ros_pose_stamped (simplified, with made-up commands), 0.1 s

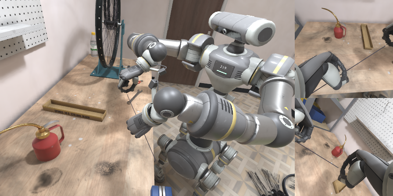R 604 -195 1089, 15 -9 -98, 95 -26 17, 0, tips 15 31 90, 17 43 91, 6 37 55, -8 35 49, -18 35 44. L 645 -54 1046, -58 -32 -75, -79 42 44, 0, tips 14 -33 90, 16 -43 91, 6 -37 57, -8 -34 51, -18 -34 47. Camera 938 215 1413, -64 -55 -54, -71 69 13
right_pose: {position: {x: 0.6039, y: -0.1946, z: 1.0890}, orientation: {x: 0.794, y: 0.602, z: 0.035, w: 0.082}}
right_gripper: {position: 0.0000}
right_thumb: {thumb_x: 0.0153, thumb_y: 0.0312, thumb_z: 0.0905}
right_index: {index_x: 0.0167, index_y: 0.0432, index_z: 0.0914}
right_middle: {middle_x: 0.0056, middle_y: 0.0372, middle_z: 0.0545}
right_ring: {ring_x: -0.0082, ring_y: 0.0352, ring_z: 0.0486}
right_little: {little_x: -0.0181, little_y: 0.0349, little_z: 0.0441}
left_pose: {position: {x: 0.6446, y: -0.0541, z: 1.0458}, orientation: {x: 0.538, y: -0.764, z: -0.041, w: 0.354}}
left_gripper: {position: 0.0000}
left_thumb: {thumb_x: 0.0141, thumb_y: -0.0331, thumb_z: 0.0900}
left_index: {index_x: 0.0159, index_y: -0.0432, index_z: 0.0914}
left_middle: {middle_x: 0.0055, middle_y: -0.0366, middle_z: 0.0575}
left_ring: {ring_x: -0.0082, ring_y: -0.0344, ring_z: 0.0509}
left_little: {little_x: -0.0181, little_y: -0.0339, little_z: 0.0465}

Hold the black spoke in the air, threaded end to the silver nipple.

right_pose: {position: {x: 0.6039, y: -0.1927, z: 1.0880}, orientation: {x: 0.794, y: 0.602, z: 0.035, w: 0.081}}
right_thumb: {thumb_x: 0.0154, thumb_y: 0.0351, thumb_z: 0.0885}
right_index: {index_x: 0.0171, index_y: 0.0397, index_z: 0.0892}
right_middle: {middle_x: 0.0056, middle_y: 0.0373, middle_z: 0.0549}
right_ring: {ring_x: -0.0083, ring_y: 0.0352, ring_z: 0.0484}
right_little: {little_x: -0.0177, little_y: 0.0345, little_z: 0.0444}
left_pose: {position: {x: 0.6445, y: -0.0544, z: 1.0458}, orientation: {x: 0.538, y: -0.764, z: -0.041, w: 0.353}}
left_thumb: {thumb_x: 0.0138, thumb_y: -0.0350, thumb_z: 0.0891}
left_index: {index_x: 0.0159, index_y: -0.0416, index_z: 0.0901}
left_middle: {middle_x: 0.0055, middle_y: -0.0366, middle_z: 0.0574}
left_ring: {ring_x: -0.0083, ring_y: -0.0346, ring_z: 0.0511}
left_little: {little_x: -0.0179, little_y: -0.0339, little_z: 0.0465}
